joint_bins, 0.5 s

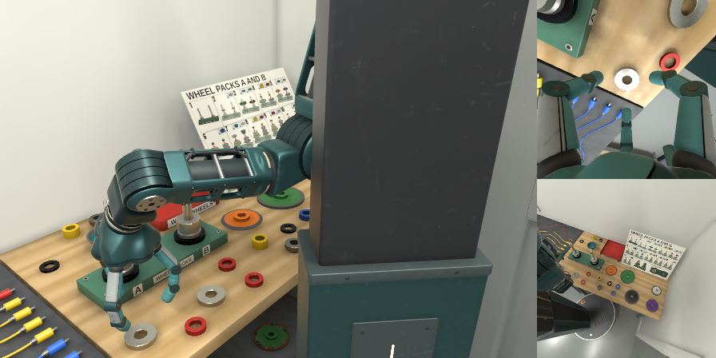R joints -118 10 89 -38 -86 -111, -38 368 69, 1 -1 -100, -69 -73 0, 76, tips 0 -47 152, 40 23 152, -40 23 152. Torso joints 837. Base. Camera -628 198 541, 91 -6 -41, -7 -100 -1

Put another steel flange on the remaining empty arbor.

126 129 115 127 137 136 132 128 128 128 128 128 128 128 128 128 128 128 128 128
